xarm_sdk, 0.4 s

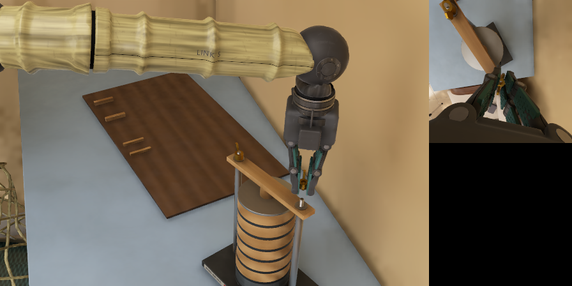R 890 -519 318, -1 1 -100, 97 -23 -1, 12. Base. Camera 693 -1276 942, 5 81 -58, 100 -6 0
arm.set_servo_cartesian([890.4, -518.6, 318.4, -179.6, -0.2, 76.7])
arm.set_gripper_position(90)
base.move(0.0, 0.0, 0.0)

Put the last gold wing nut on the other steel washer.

arm.set_servo_cartesian([886.5, -536.8, 308.7, -179.7, -0.3, 76.7])
arm.set_gripper_position(0)
